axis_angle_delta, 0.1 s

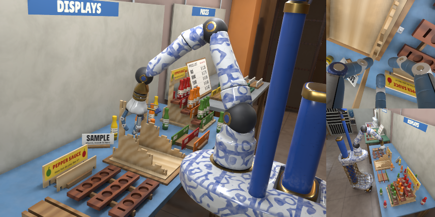R 520 -47 193, 18 -2 -98, 9 100 0, 31, tips 0 -24 146, 20 12 146, -20 12 146. Base. Camera -145 1007 715, 42 -85 -32, -88 -47 9

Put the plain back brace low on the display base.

position: 1.0 1.7 1.3; rotation: 0.17 0.10 -0.98 9.0; gripper: 3.0; thumb: 0.0 0.0 0.0; index: 0.0 0.0 0.0; middle: 0.1 0.0 0.0
base: 0.0 0.0 0.0
